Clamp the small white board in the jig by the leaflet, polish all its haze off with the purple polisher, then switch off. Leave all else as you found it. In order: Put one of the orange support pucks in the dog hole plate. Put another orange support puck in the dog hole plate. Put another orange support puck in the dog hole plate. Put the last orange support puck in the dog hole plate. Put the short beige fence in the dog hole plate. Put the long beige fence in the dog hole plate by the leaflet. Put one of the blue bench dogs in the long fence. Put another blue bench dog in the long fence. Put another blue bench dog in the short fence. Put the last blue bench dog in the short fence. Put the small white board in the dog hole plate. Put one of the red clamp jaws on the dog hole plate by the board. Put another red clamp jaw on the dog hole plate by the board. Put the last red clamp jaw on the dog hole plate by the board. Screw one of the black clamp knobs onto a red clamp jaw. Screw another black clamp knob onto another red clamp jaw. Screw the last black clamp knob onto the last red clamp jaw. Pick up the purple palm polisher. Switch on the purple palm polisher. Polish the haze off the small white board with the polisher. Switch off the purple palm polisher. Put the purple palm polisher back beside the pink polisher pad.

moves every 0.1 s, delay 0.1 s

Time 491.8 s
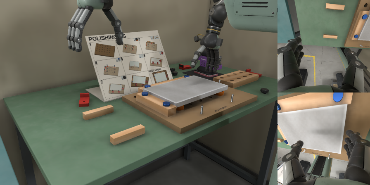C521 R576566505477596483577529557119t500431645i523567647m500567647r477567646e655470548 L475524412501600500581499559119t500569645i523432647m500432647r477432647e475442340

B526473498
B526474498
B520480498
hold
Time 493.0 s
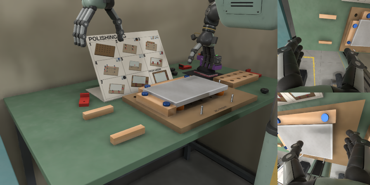C521 R576567522477596483577529557119t500431645i523567647m500567647r477568646e656470563 L475524429501600500581500559119t500569645i523432647m500432647r477432647e474442356

hold
R498500516500507499500t500504500i500498500m500499500r500497500
R495502537499515497500t500508500i500494500m500495500r500493500
R493503552499522495500t500510500i500491500m500492500r500490500
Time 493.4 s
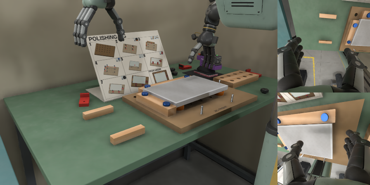C521 R576567525477596484581528551116t500433645i523566647m500567647r477566646e657470562 L475524427501600500581499559119t500569645i523432647m500432647r477432647e474442356

R493503559499525495500t500510500i500490500m500490500r500489500
R492502561499526495500t500508500i500489500m500490499r500489500
R493502562500527494500t500506500i500489500m500489499r500489500
R492502562500527494500t500505500i500488500m500489500r500489500e480496506
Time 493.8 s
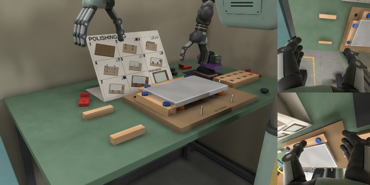C521 R573569552480598490596521517095t500443645i523554647m500555647r477553646e654469563 L475524428501600500581500559119t500569645i523432647m500432647r477432647e474442356

R492503561500527495500t500506500i500488500m500489500r500488500e477496506
R492504562500527495500t500507500i500488500m500489500r500488500e473496507
R495505561500527494500t500509500i500495500m500489500r500495500e469500507
R501506561500527494500t500509500i500495500m500495500r500495500e469503505
